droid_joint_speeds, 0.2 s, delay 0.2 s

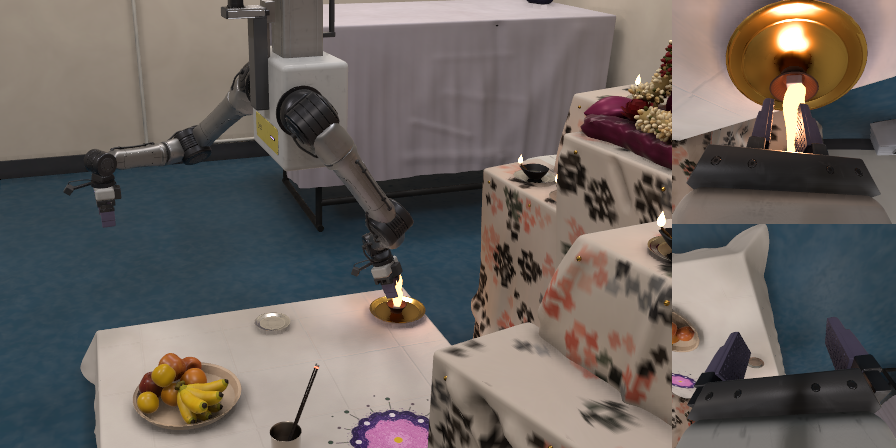R joints 30 40 -35 92 48 -97 28, 510 -328 324, 0 0 -100, 0 -100 0, 94. L joints -37 3 -81 61 -23 -72 47, -310 5 79, -27 25 -93, -74 -67 3, 26. Torso joints 25. Base. Camera 621 1885 1199, -33 -86 -39, -93 36 1

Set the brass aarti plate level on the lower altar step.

[0.00, 0.00, 0.00, -0.01, 0.00, 0.00, -0.01, 0.00, 0.16, 0.10, -0.20, 0.17, -0.04, 0.01, -0.52, 0.72, 0.000, 0.000, 0.000, 0.00]
